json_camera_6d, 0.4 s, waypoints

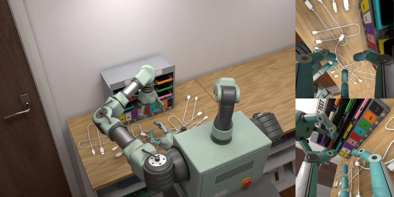R 42 142 1596, -54 -54 65, 4 75 66, 44, tips 0 -30 146, 26 15 147, -25 15 146. L 4 71 1608, 4 75 65, -54 -54 65, 48, tips 0 32 132, 28 -15 133, -28 -16 133. Base. Camera 1253, -3 -75 -66
{"right": {"position": [0.042, 0.142, 1.596], "rotation": [0.839, -0.380, 0.390, 0.036, 0.754, 0.656], "gripper": 0.044, "thumb": [0.000, -0.030, 0.146], "index": [0.026, 0.015, 0.147], "middle": [-0.025, 0.015, 0.146]}, "left": {"position": [0.004, 0.071, 1.608], "rotation": [-0.842, 0.379, -0.385, -0.539, -0.536, 0.651], "gripper": 0.048, "thumb": [0.000, 0.032, 0.132], "index": [0.028, -0.015, 0.133], "middle": [-0.028, -0.016, 0.133]}, "base": [0.000, 0.000, 0.000]}

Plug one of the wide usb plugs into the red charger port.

{"right": {"position": [0.103, 0.110, 1.564], "rotation": [0.501, -0.581, 0.642, 0.037, 0.755, 0.655], "gripper": 0.044, "thumb": [0.000, -0.030, 0.146], "index": [0.026, 0.015, 0.147], "middle": [-0.026, 0.015, 0.147]}, "left": {"position": [0.000, 0.139, 1.666], "rotation": [-0.795, 0.417, -0.441, -0.606, -0.508, 0.612], "gripper": 0.047, "thumb": [0.000, 0.031, 0.132], "index": [0.028, -0.015, 0.133], "middle": [-0.028, -0.015, 0.133]}, "base": [0.000, 0.000, 0.000]}
